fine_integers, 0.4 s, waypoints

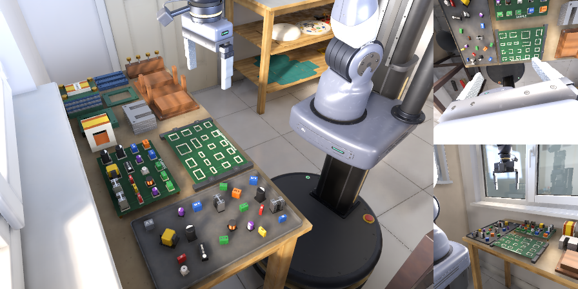R 444 -134 316, 0 0 -100, 0 -100 0, 110. Base. Camera 834 361 655, -48 -58 -66, -76 65 -2
44381,-13415,31581,31386,0,-23,11000,0,0,0

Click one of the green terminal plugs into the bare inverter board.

44340,-13610,31568,31414,-2,-10,11000,217,2425,1
